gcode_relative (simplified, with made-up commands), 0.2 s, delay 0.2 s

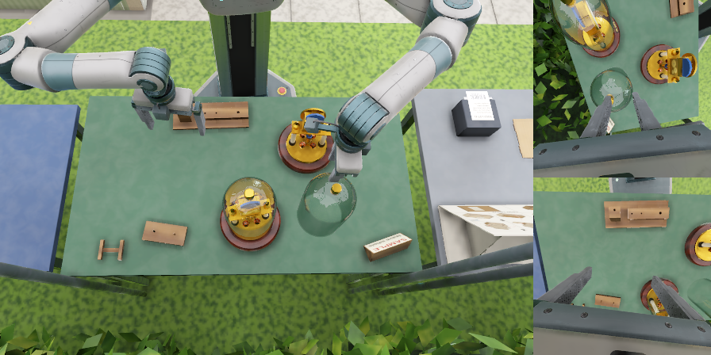R 492 -229 268, -1 1 -100, 26 97 1, 128. L 681 153 321, -1 0 -100, -98 19 1, 45. Base. Camera 987 -85 1189, -33 8 -94, 14 99 3

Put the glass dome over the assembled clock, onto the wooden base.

T2 G91 G1 X4.5 Y0.9 Z-4.6 A0.0 B0.1 C-0.2 S45.0
